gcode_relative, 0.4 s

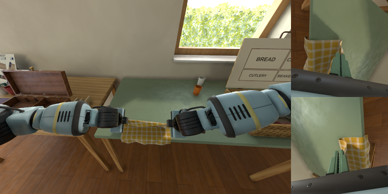R 508 -119 104, 56 4 -83, -83 0 -56, 2. L 531 146 79, 55 -4 -83, 84 0 55, 1. Base. Head 3 39. Camera 192 4 540, 78 4 -63, 5 -100 0

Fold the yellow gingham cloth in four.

T1 G91 G1 X-27.2 Y3.0 Z-18.6 A0.3 B-10.0 C0.0 S0.0
T2 G91 G1 X-23.2 Y1.1 Z-8.6 A-0.1 B-9.3 C0.0 S0.0
